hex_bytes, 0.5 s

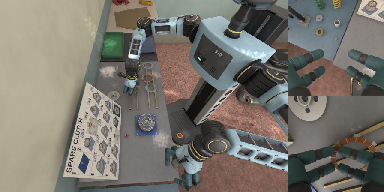R -61 708 539, -6 100 -6, 41 8 91, 4, tips 19 -10 109, 19 11 109, -19 10 108, -19 -10 109. L 128 555 60, -36 89 -29, -43 12 90, 41, tips 19 28 113, 19 -28 113, -19 -28 113, -19 28 113. Base. Camera 1450, 3 81 58, 100 -4 0

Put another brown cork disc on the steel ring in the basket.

4C94766E0B418A0974FFF800800800800800800800800800800800800800800800800800800A2E800800800800800800800800800800800800800800800
